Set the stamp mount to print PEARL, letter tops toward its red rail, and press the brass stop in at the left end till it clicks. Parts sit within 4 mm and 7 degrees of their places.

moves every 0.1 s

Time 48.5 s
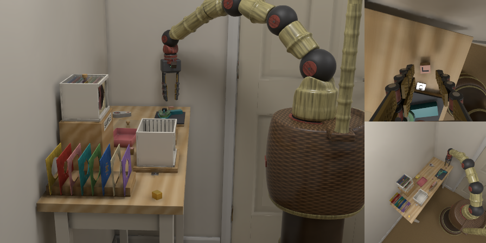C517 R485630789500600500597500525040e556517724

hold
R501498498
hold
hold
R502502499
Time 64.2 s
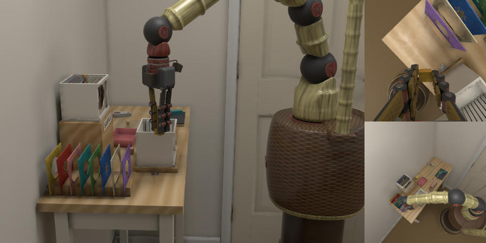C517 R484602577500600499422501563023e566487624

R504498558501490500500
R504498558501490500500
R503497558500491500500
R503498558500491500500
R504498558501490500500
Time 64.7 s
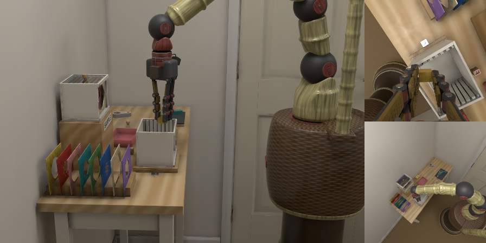C517 R485602607500600499413501549023e571481638

R504498557501490500500
R504498557501490500500
R503498558501490499500
R503498558501490499500
R503498557501491500500
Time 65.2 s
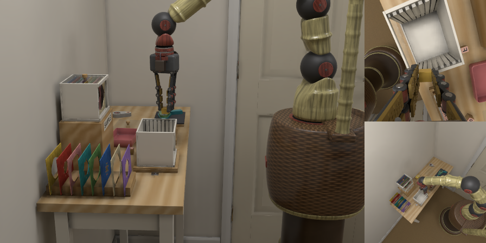C517 R486602634501600499406501534023e574478650

R503499556501491500500
R503503553501490500500
R502509549500490500500
R503522543500490500500
R503534536501491500500
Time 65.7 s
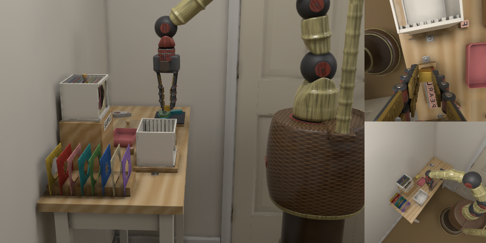C517 R486609662501600499401501515023e573478660

R502541528501491501500
R501540522501492501500
R502530515500494501500
R502518509500496501500
R502507504
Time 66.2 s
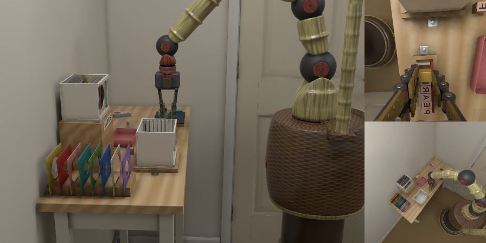C517 R487625671500600499400501504023e565485664

hold
hold
hold
hold
R502502501499500503500
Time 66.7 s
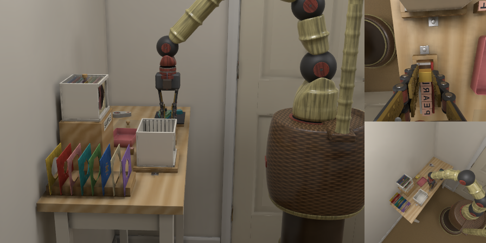C517 R486625671500600499400500504023e565485664

R503506502499500506500
R504509502499500506500
R503508502500500504500
R501507502
R500506501
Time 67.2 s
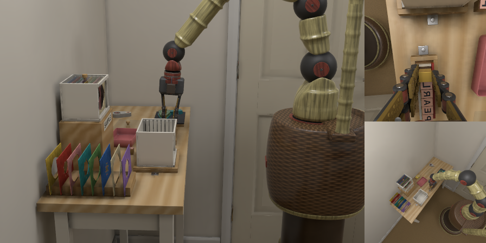C517 R487630671493600499400493504023e566486665

R500506501500500498500
R500505501500500496500
R500504501500500495500
R500504500499500495500
hold
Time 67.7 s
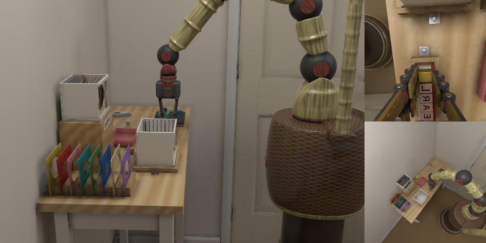C517 R487633671501600498400501504024e561489665

hold
hold
R501499501500500500510
R501499501500500500508
hold
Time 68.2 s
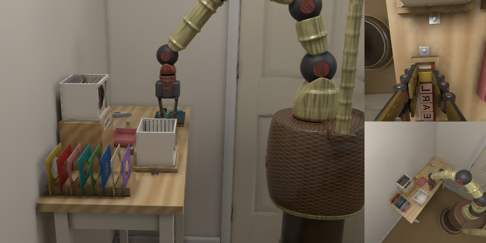C517 R487633671501600498400501504024e561489666

hold
hold
hold
hold
hold
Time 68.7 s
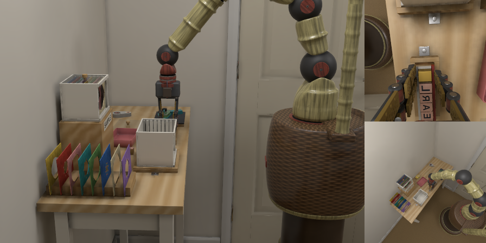C517 R487633671500600498400501504032e561489666

hold
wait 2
R501494500
R500489499501500500500
R500488496
R501491494501500500484
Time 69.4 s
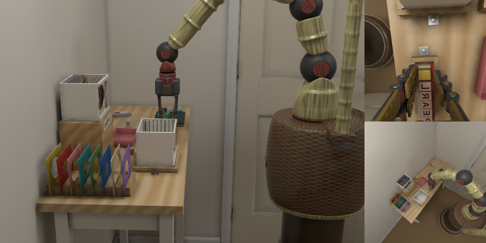C517 R486630670500600499400500504032e562488665

R501496494
R501499495
R501501497
hold
hold
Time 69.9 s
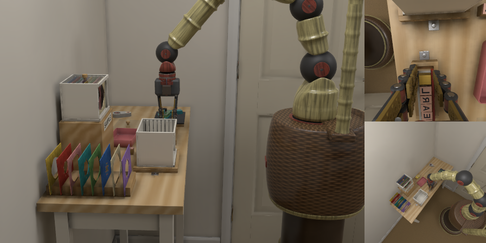C517 R486630668501600500400501504025e562488663

R501498501500500500475
Re494498500
hold
hold
hold
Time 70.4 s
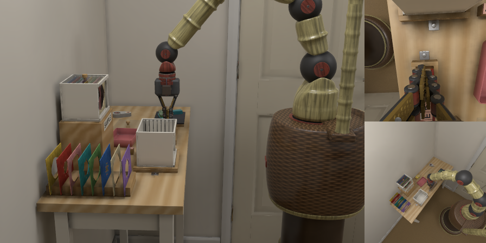C517 R486630668501600500400501504000e562487663

R501501501
R501503501
R501504501
R501503501
hold
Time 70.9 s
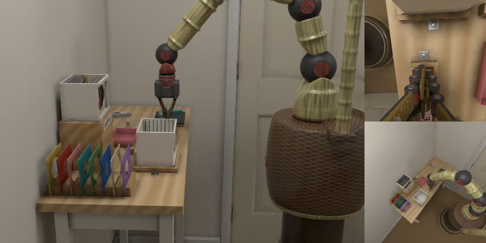C517 R486632668501600500400501504000e561488664

R502501501
hold
hold
R502504501
R502507500
R502511500
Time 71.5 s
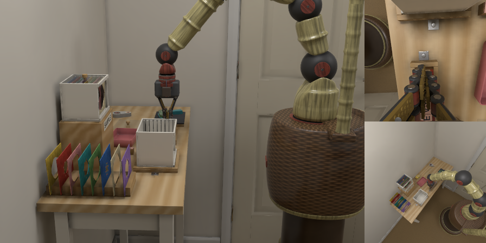C517 R486632668500600500400500504000e560488663

R502514501
R502516501499500500500
R502516501
hold
hold
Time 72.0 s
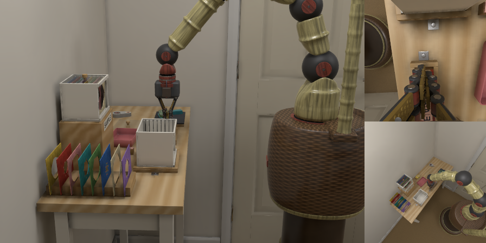C517 R486632668500600501400500504000e559489663

R502507501
R502496501499500500540
R502484501499500500540
R503471501500500500540
R505462500500500501540
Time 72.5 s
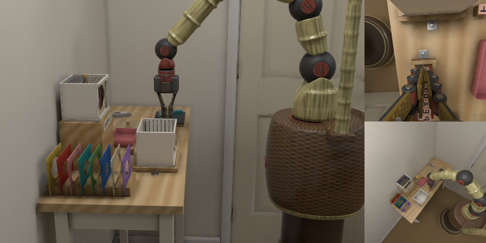C517 R486625668501600500400501505008e563486663

R504461500500500500540
R501469501500499500536
R500481501
R500491501
hold
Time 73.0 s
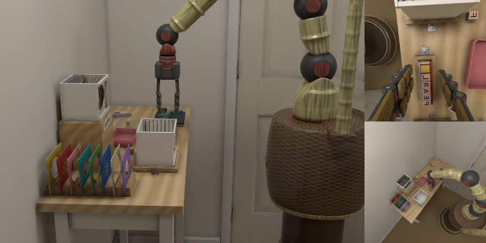C517 R486614668500600500400500504048e570480663

R501498501
hold
hold
hold
hold
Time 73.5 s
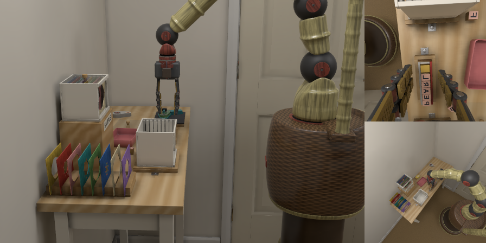C517 R486614668500600500400500504048e570480663

hold
hold
hold
hold
hold
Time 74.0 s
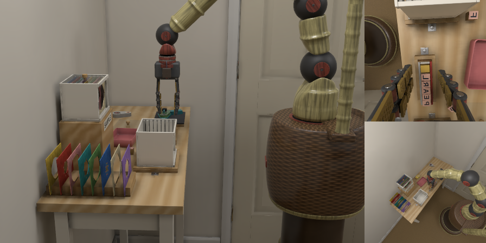C517 R486614668500600500400500504048e570480663

done
